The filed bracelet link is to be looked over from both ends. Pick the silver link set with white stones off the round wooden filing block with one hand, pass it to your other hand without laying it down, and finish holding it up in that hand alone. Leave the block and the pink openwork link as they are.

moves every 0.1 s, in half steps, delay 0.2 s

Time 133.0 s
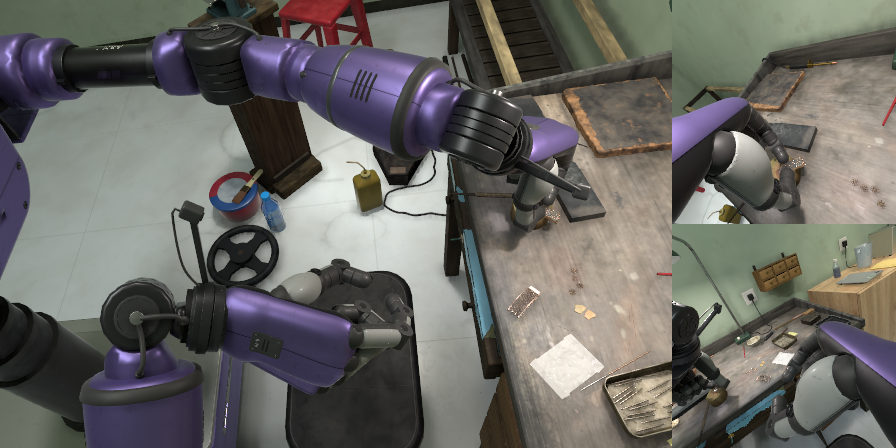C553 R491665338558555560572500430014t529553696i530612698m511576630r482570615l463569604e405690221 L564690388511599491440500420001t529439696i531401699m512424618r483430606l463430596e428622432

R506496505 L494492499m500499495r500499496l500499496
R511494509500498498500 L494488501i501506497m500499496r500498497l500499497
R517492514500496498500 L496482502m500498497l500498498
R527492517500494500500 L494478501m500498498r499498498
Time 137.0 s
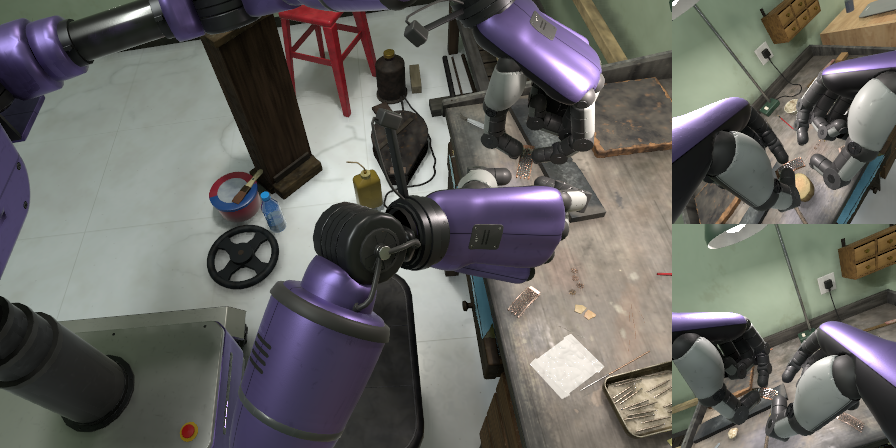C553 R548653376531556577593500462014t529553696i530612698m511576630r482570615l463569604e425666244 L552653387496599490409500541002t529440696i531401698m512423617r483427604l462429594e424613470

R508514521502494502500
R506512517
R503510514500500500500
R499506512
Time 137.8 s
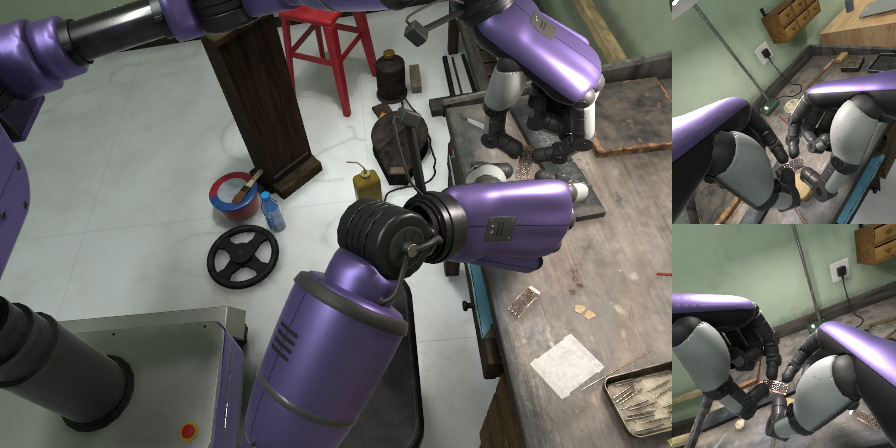C553 R550658383525556579594503467014t529553696i530612698m511576630r482570615l463569604e425665250 L552653387496599490409500541001t529440696i531401698m512424618r483427605l462429595e424613470

R498498500t500505500i500495500
hold
Ri501495500
Rt500502500i501494500
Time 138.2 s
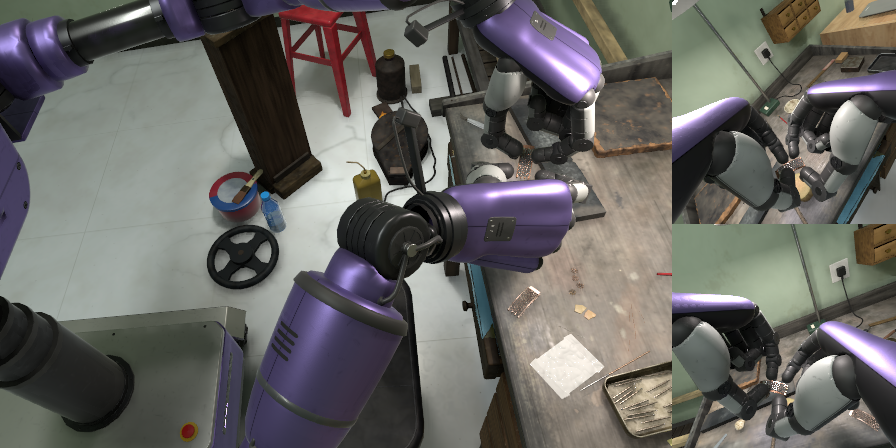C553 R550658383526556579594503467011t529555696i530610698m511576630r482570615l463569604e425665250 L552653387496599490409500541001t529440696i531401698m512424618r483427605l462429595e424613470

hold
Rt500502500i500494500
Rt500503500i500494500
Rt500498500i500498499
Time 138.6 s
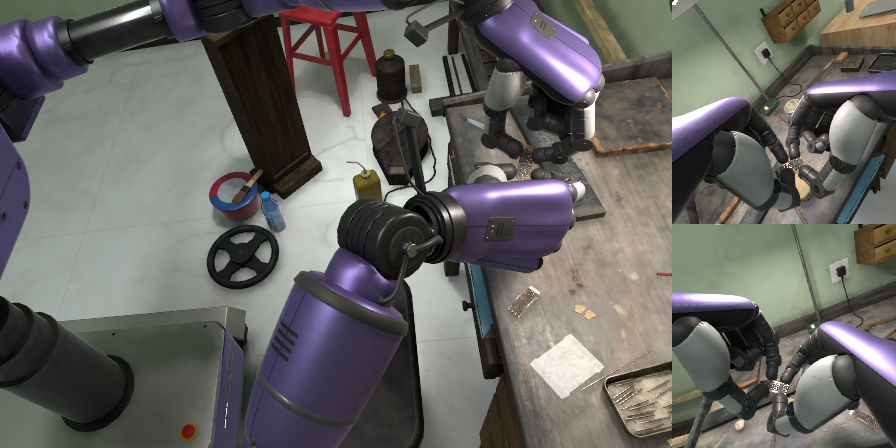C553 R550658383526556579594503467005t530558696i531604699m511576630r482570615l463569604e425666250 L552653387496599490409500541001t529440696i531401698m512424618r483427605l462429595e424613470

Rt500501498i500497497m500501498r500501499l500500499
Rt501504497i501494496m500500494r500500495l500500496
Rt501507497i501493497l501501495
Rm500500494r500500495
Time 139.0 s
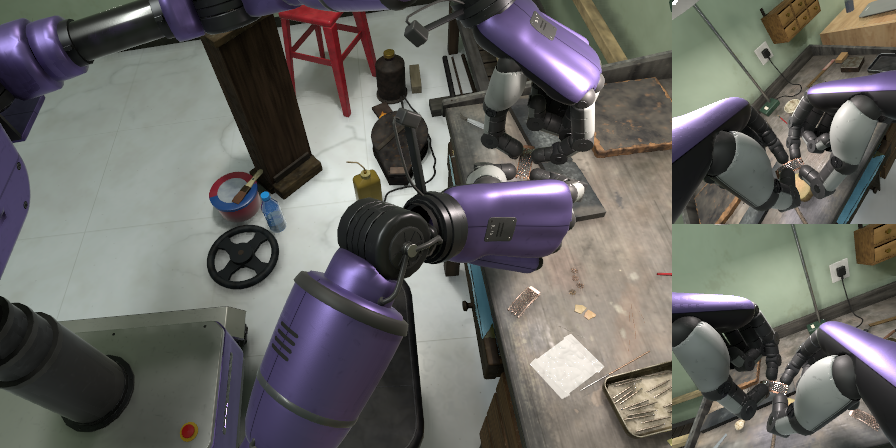C553 R550659383526556579594503467005t530558695i531602698m511576629r482570615l463569603e425666250 L552653387496599490409500541001t529440696i531401698m512424618r483427605l462429595e424613470

Rt500507499i501493498m500500494r500501495l502501496
Rm500500494r500501495l501501496
Rt500507498m500500495r500501495l501501496
Rm500500495r500501495l500501496 Lt500498499i500502499
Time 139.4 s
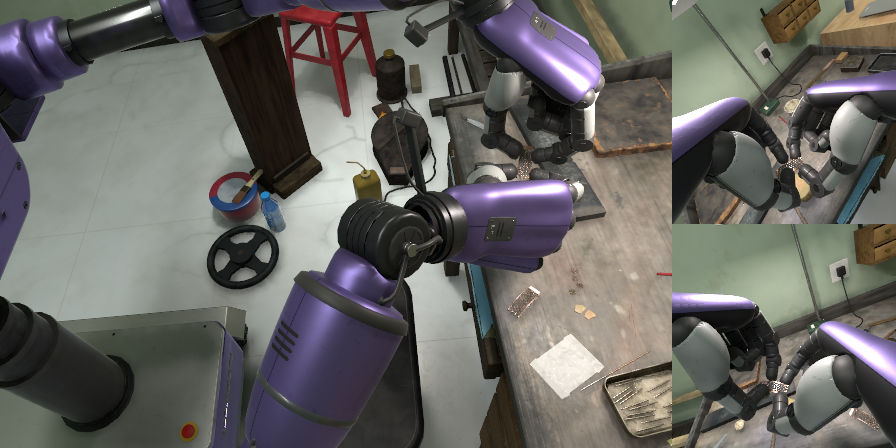C553 R550659383526556579594503467003t530559695i531601698m511576622r483570609l463570598e425665250 L552653387496599490409500541001t529440696i531401698m512424618r483427605l462429595e424613470

Rm500500495r500501495l500501496 Lt500499500i500501500
Rm500501495r500501495l500501496 Lt500501500i500499500l500500501
Lt500503500i500497500l500500501
Rm500502497r499502497l500501497 Lt500504500i500496500l501500500
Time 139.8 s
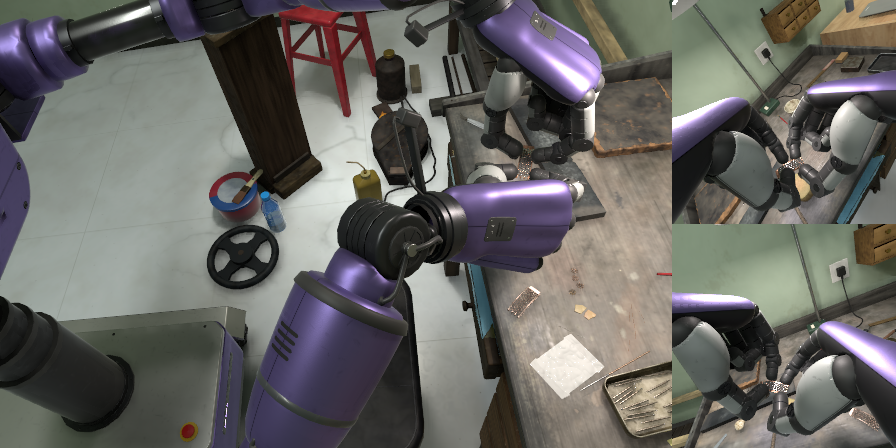C553 R550659383526556579594503467003t530560695i531601698m511576614r483571602l462572592e425665250 L552653387496599490409500541002t529440696i531401698m512424618r483427605l462429595e424613470

Lt500505500i499494500r500500501l501500500
Lt500505500i499491500m500500504r500501503l501500503
Rm500501499r499503499 Lt500503500i499493500m500502506r500499505l500500504
Lm500503507r500499505l500500505
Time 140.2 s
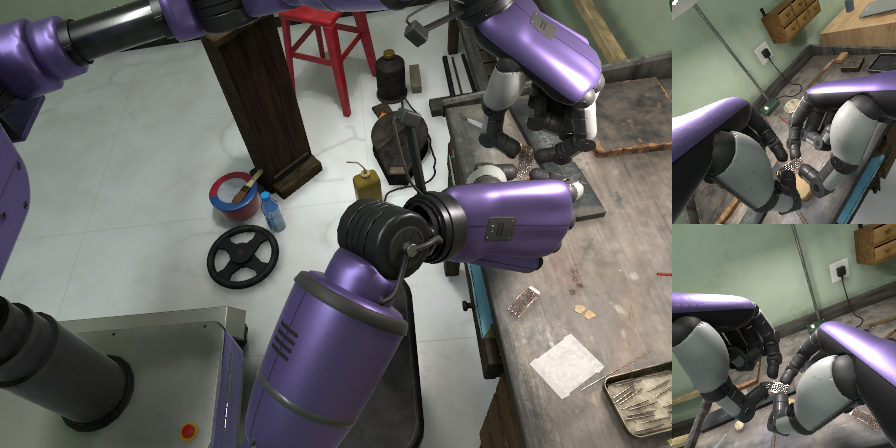C553 R550659383526556579594503467003t529560695i531601698m511578610r483573598l462573589e425665250 L552653387496599490409500541009t529445696i531396698m512423618r483427605l462429595e424613470

Lm499500508r500500503
Lm499500504r500501503l500500503
Lm499499503r500501503l501501502
L498496502m500499502l501501502
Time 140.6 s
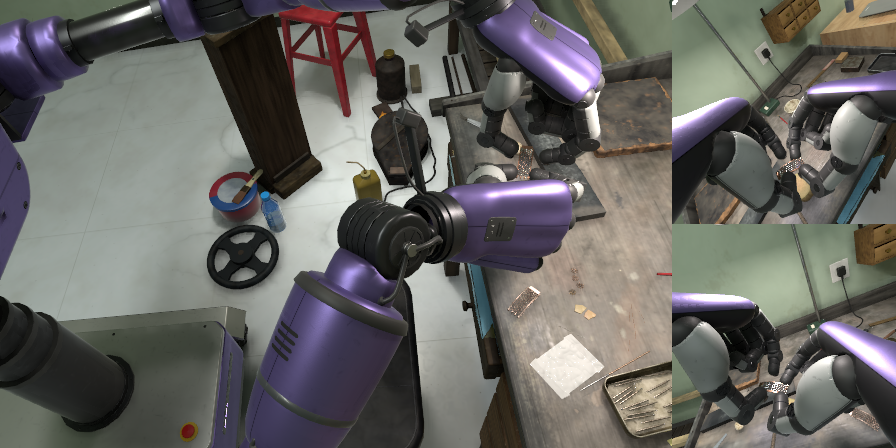C553 R550659383526556579594503467004t529560695i531601698m511579609r482575598l461573589e425665250 L552653387496599490409500541013t529447696i530390698m511425627r483427611l462430601e424613470

L499488506r500501502
L500480516r500501502l501501501
L500470538m500499501r500501502l501501501e501486486
L500468560t500504500i499495500r500501502e498486500
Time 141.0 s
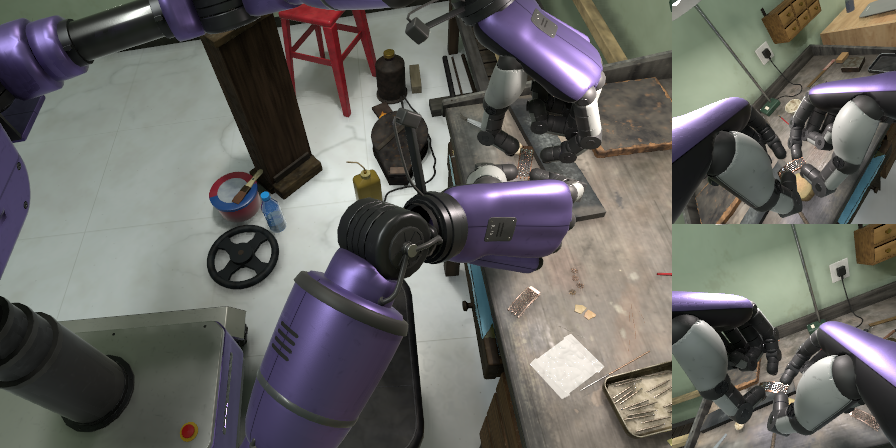C553 R550659383526556579594503467004t529560695i531601698m511579609r482575598l461573589e425666250 L553653388496599490409500541014t529447696i530389698m511425629r483428613l462431603e424613470

L498476584t499510503i497487507e497500514
L495492592t498512510i497487510e492508525
L493506590t496512510
L491510575t495507507
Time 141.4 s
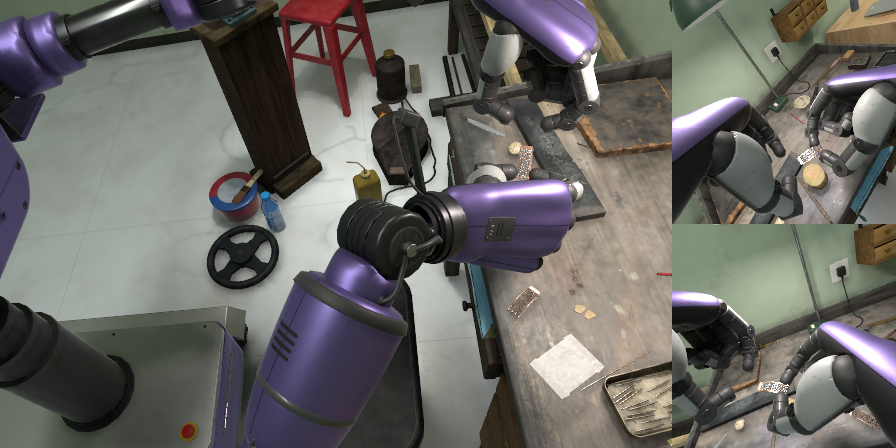C553 R550658382526556579594503467004t529560695i531601698m511579609r482575598l461573589e425665250 L553647402497600491409501541025t529453698i528380703m511424630r483429616l463432604e422610476

L491506549t497502501
L493504527t497501500
L497500512t501502499
L498500502t502500499
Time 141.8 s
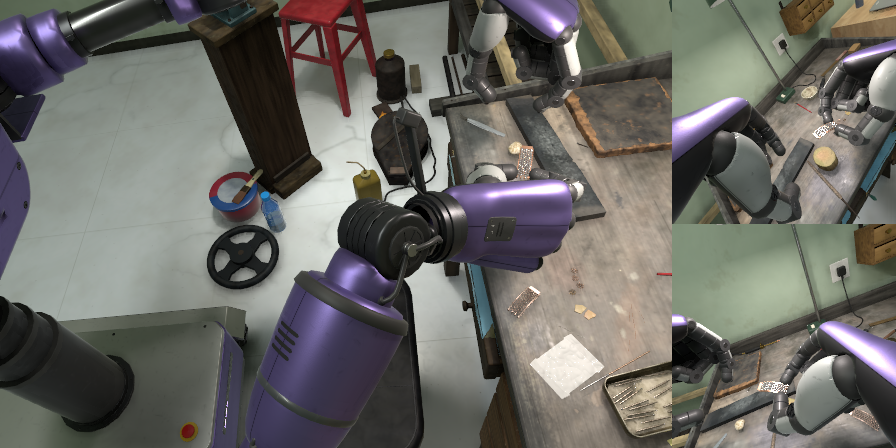C553 R550659383526556579594503467004t529560695i531601698m511579609r482575598l461573589e425666250 L552649416497599490409502541036t524461707i527375708m511424630r483429616l463432604e418613487

Lt503499500
hold
hold
hold
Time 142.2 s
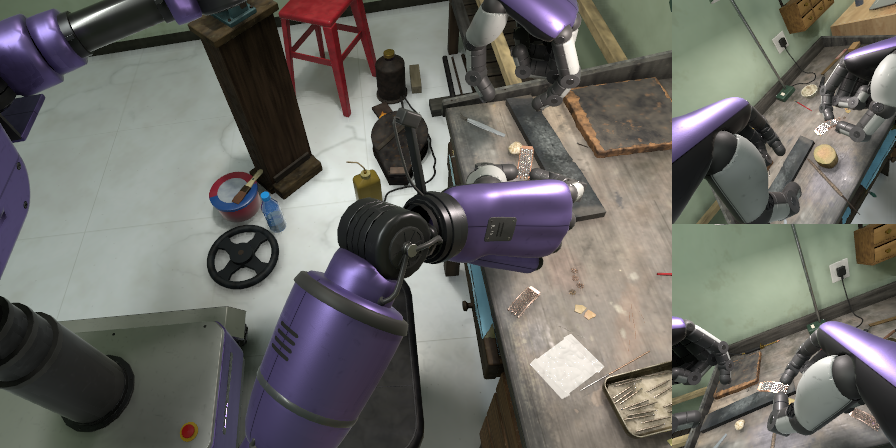C553 R550659383526556579594503467004t529560695i531601698m511579609r482575598l461573589e425665250 L552650417496599490409500541036t526461707i527375708m511424630r483429616l463432604e418613487

hold
L494498497
hold
hold
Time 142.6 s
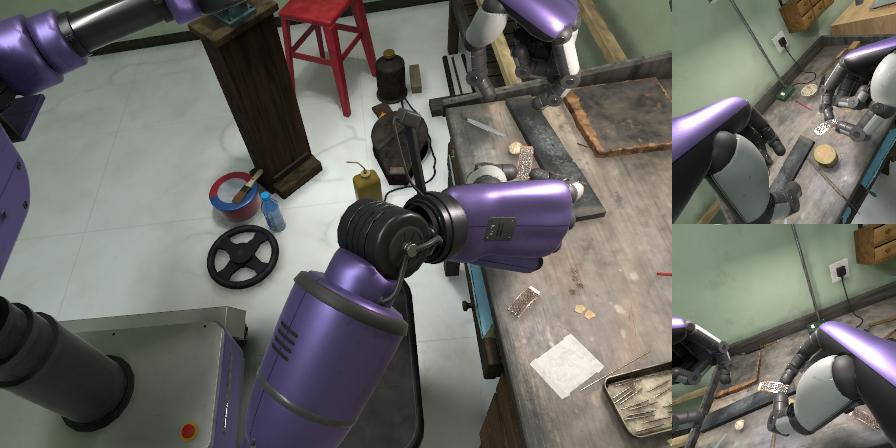C553 R550659383526556579594503467004t529560695i531601698m511579609r482575598l461573589e425665250 L552650417496599490409500541035t526461707i527375708m511424630r483429616l463432604e419613487

hold
hold
hold
hold
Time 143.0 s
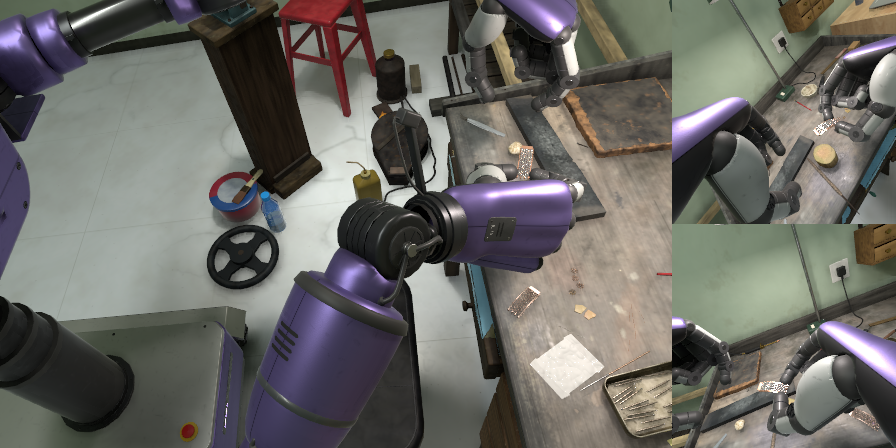C553 R550659383526556579594503467004t529560695i531601698m511579609r482575598l461573589e425665250 L552650417496599490409500541035t526461707i527375708m511424630r483429616l463432604e418613487

hold
hold
hold
hold
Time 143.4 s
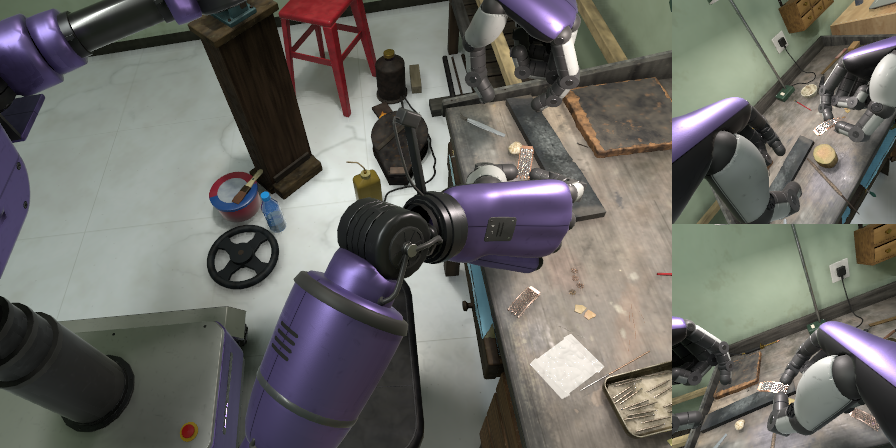C553 R550659383526556579594503467004t529560695i531601698m511579609r482575598l461573589e425665250 L552650417496599490409500541035t526461707i527375708m511424630r483429616l463432604e418613487

hold
Rr500501500
Rr501501500l499500500
Rt501506499i501492496
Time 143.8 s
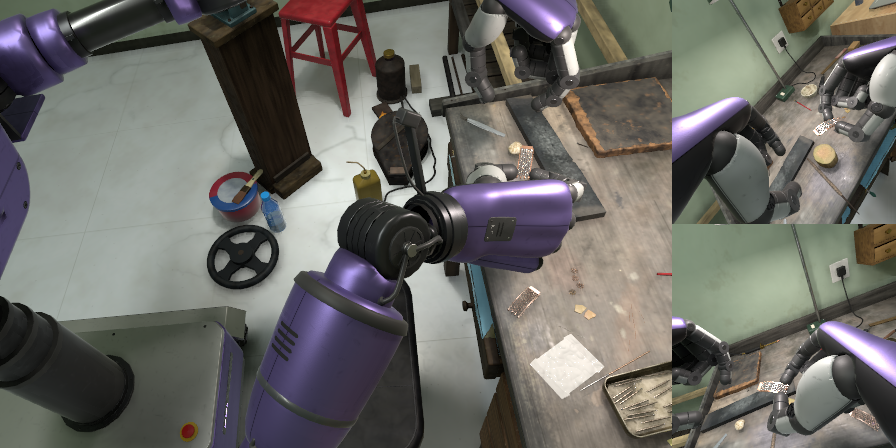C553 R550659383526556579594503467004t529560695i531601698m511579609r482575598l461573589e425665250 L552650417496599490409500541035t526461707i527375708m511424630r483429616l463432604e418613487

hold
hold
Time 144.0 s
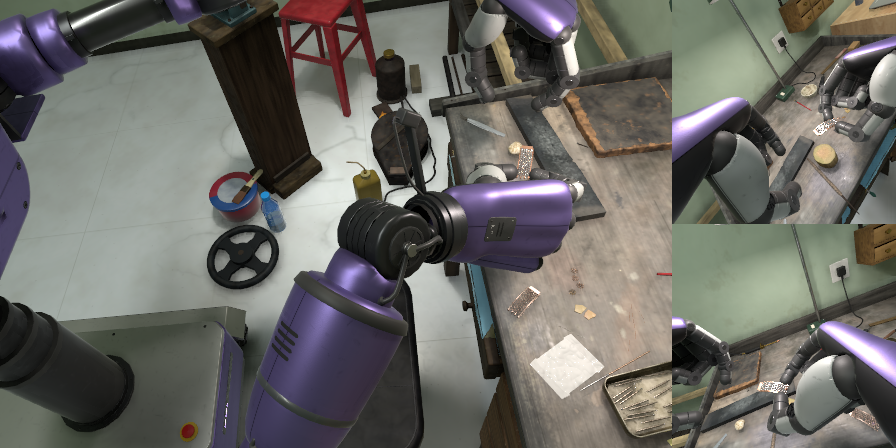C553 R550659383526556579594503467004t529560695i531601698m511579609r483576598l461573589e425665250 L552650417496599490409500541035t526461707i527375708m511424630r483429616l463432604e418613487

hold
hold
hold
hold
hold
hold
hold
hold
Rl501501500
hold
hold
hold
hold
hold
hold
hold
hold
hold
hold
hold
hold
hold
hold
hold
hold
hold
hold
Rr501500499
hold
hold
Rt500506498
hold
Ri501493497r499500500
hold
Rt501506498
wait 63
Rl499500500
hold
hold
Rl501500500
hold
hold
hold
hold
hold
hold
hold
hold
hold
hold
hold
hold
hold
hold
hold
hold
hold
hold
hold
hold
Rl501500500
done
